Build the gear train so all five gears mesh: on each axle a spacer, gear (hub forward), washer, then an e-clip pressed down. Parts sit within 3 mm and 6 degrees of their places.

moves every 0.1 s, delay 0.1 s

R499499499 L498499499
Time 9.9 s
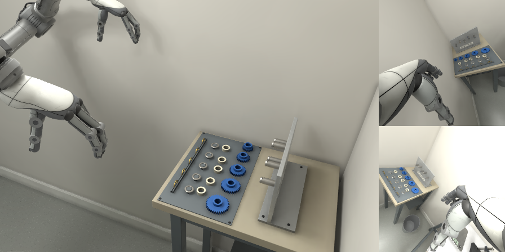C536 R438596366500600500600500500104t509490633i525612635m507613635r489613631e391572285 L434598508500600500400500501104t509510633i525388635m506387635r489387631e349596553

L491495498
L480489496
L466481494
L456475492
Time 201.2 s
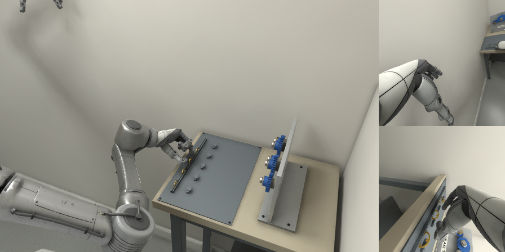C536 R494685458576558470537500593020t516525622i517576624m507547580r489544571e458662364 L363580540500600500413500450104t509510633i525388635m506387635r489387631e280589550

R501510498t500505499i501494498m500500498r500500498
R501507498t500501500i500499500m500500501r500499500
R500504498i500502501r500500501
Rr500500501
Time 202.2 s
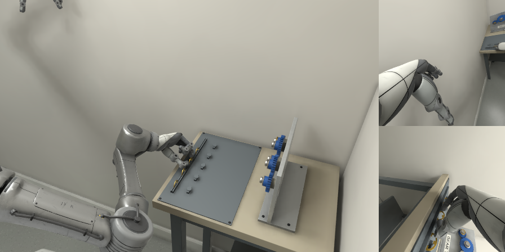C536 R495689458576558470537500593013t516530622i518571624m507547581r489543571e457663363 L363580540500600500413500450104t509510633i525388635m506387635r489387631e280589550

Rt501504500i500495500
Rt500502500i500498500
Rt500504499i500496498m500500499r500500499
Rt500507497i501493496m500500496r500500497
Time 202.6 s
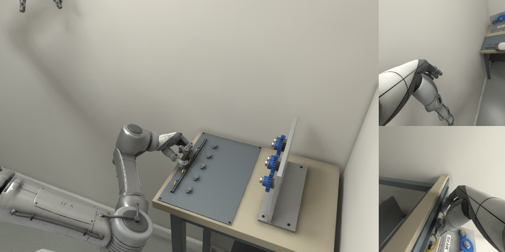C536 R495689458576558470537500593010t517532623i518569624m507547581r489543571e457663363 L363580540500600500413500450104t509510633i525388635m506387635r489387631e280589550

Rt500505499i500495498r500500497
Rt500505499i501495498m500500496r500500497
Rt500505499m500500497r500500497
Rt500505498m500500497r500500497
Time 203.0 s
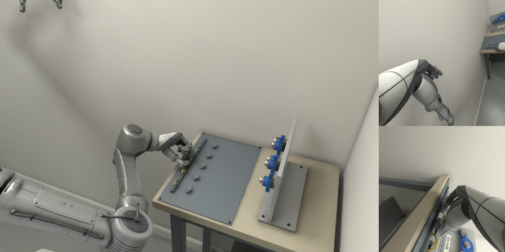C536 R495689458576558470537500593010t517532623i518569624m507547576r489543568e457663363 L363580540500600500413500450104t509510633i525388635m506387635r489387631e279589550

Rt500505498m500500497r500500497
R499498499
R499497499t500505499m500500497r500501498
R499495499
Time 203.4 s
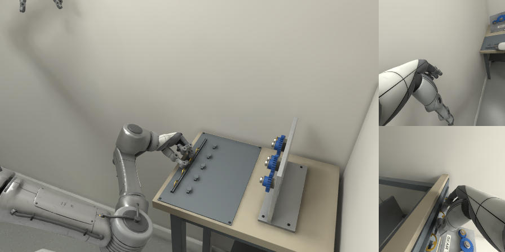C536 R495689458576558470537500593010t517532622i518569624m507547572r489543564e457663363 L363580540500600500413500450104t509510633i525388635m506387635r489387631e280589550

R500494499
R500493499t500505498m500501499r500501499
R500492498
R500491498
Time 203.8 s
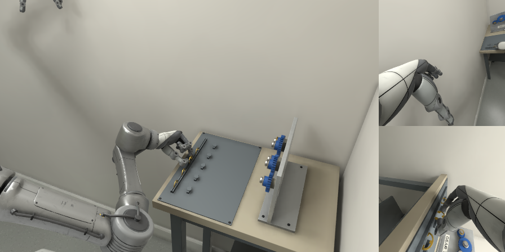C536 R495687458576558470537500593010t517532622i518569624m507548570r489545563e457663363 L363580540500600500413500450104t509510633i525388635m506387635r489387631e280589550

R501492498502500502500e503494498
R502493498503500505500
R505493496504500508500
R508493495504500510500
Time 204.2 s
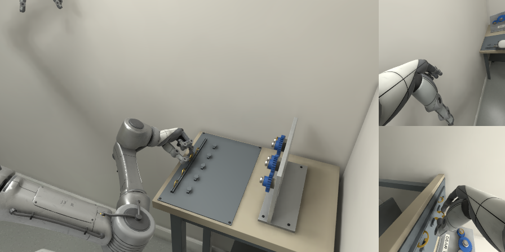C536 R495684458573562471537499593010t517532622i518569624m507548570r489545562e458661362 L363580540500600500413500450104t509510633i525388635m506387635r489387631e280589550

R510494494504500510500
R510495495504500510500t500506499i501494498
R510496495505500510500
R510497494505500510500
